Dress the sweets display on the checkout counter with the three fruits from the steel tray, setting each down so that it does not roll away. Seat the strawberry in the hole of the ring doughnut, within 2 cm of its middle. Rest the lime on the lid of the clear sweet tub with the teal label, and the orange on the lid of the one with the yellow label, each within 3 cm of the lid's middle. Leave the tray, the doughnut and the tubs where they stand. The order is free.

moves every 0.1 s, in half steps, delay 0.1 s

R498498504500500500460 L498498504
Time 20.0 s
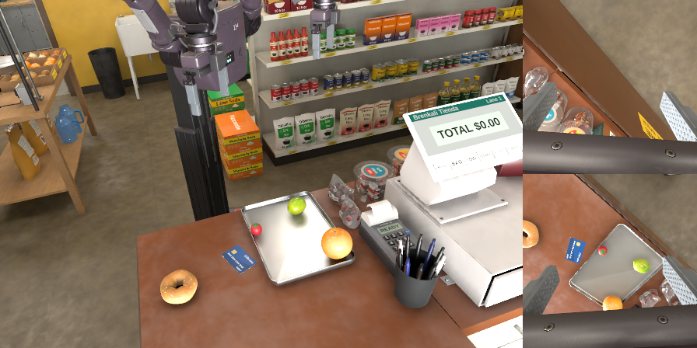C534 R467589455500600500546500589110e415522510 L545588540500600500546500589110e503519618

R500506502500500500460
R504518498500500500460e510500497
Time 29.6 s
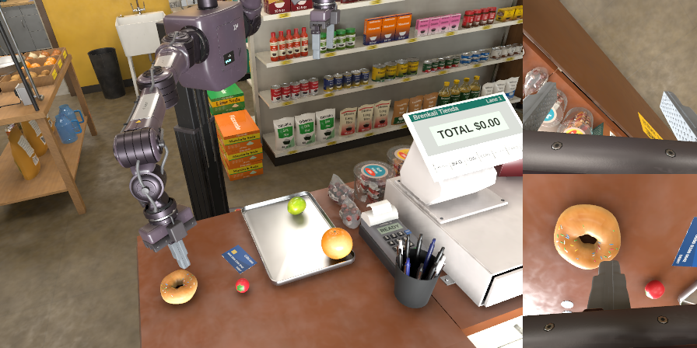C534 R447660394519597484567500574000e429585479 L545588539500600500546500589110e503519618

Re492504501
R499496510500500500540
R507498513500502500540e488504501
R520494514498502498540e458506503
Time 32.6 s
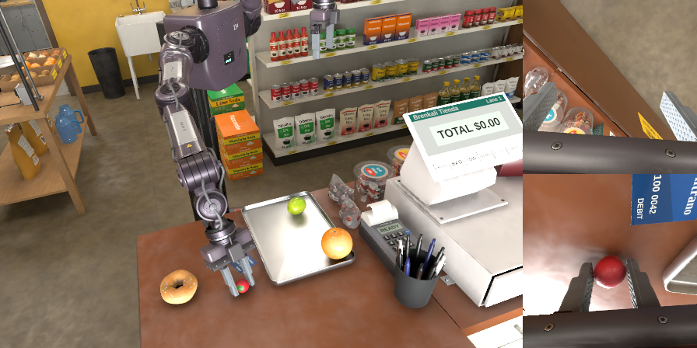C534 R480676387525591466580500560034e438596481 L545588540500600500546500589110e503519619

R497496510
hold
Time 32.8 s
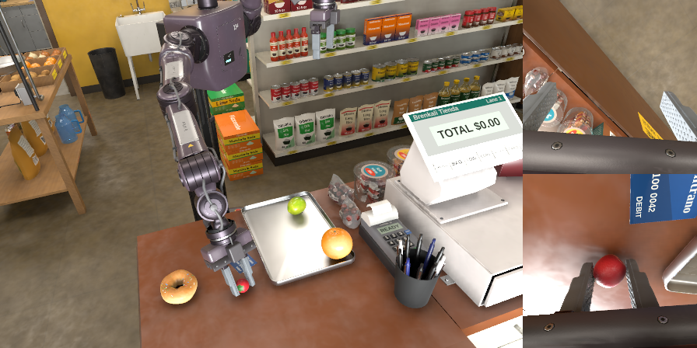C534 R480676387525591466580500560032e439596481 L545588539500600500546500589110e503519618

hold
hold
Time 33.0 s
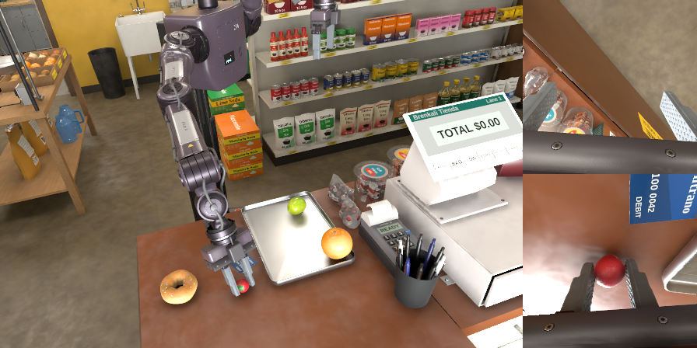C534 R480676387525591466580500561032e439596481 L545588539500600500546500589110e503519618

hold
hold
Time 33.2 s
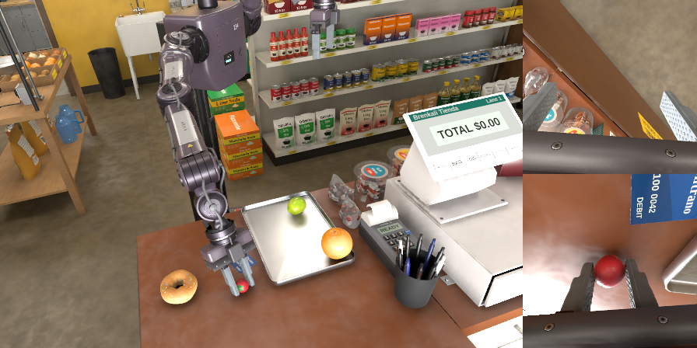C534 R480676387525591466580500560032e438596481 L545588539500600500546500589110e503519619

R499484510
R495466511
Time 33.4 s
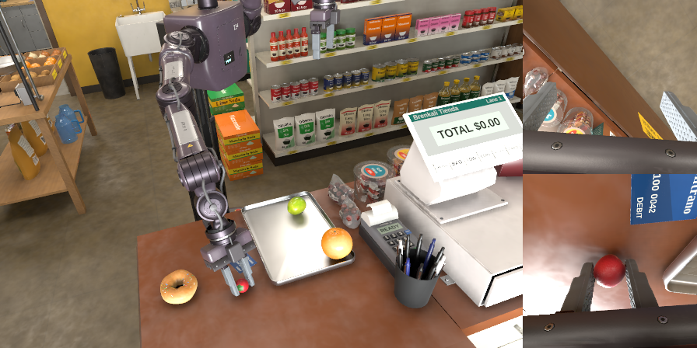C534 R480675388525591466580500561032e438596481 L545588539500600500546500589110e503519618

R479444508
R459432508
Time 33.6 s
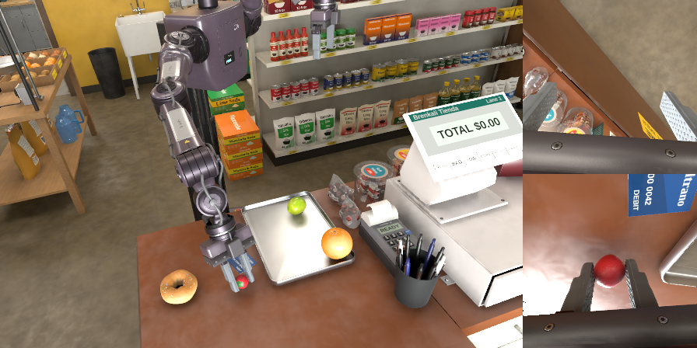C534 R479671388525591466580500561032e435594480 L545588539500600500546500589110e503519618

R431446509
R407468510
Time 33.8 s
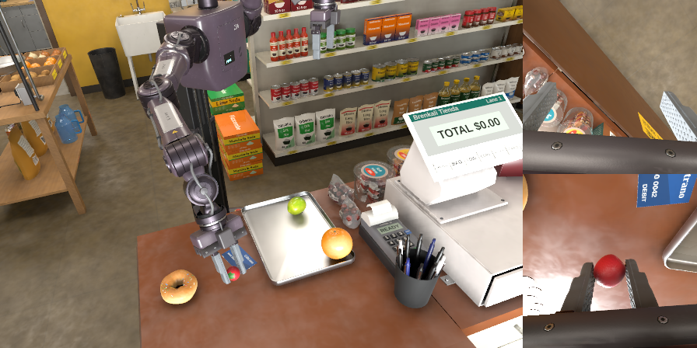C534 R474664388525591466580500560032e428592479 L545588539500600500546500589110e503519619

R398482507
R400488507
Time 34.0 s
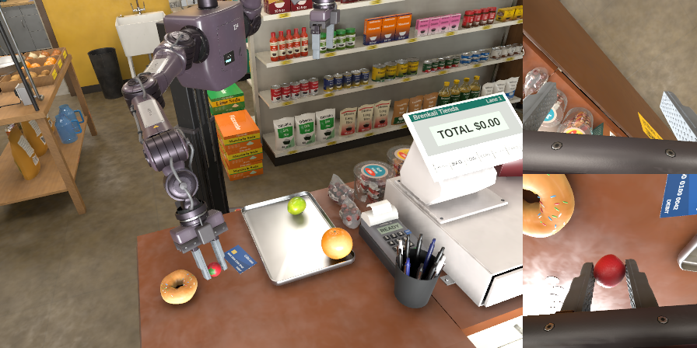C534 R463661388525591466580500560032e418590480 L545588540500600500546500589110e503519619

R406494508
R418502507
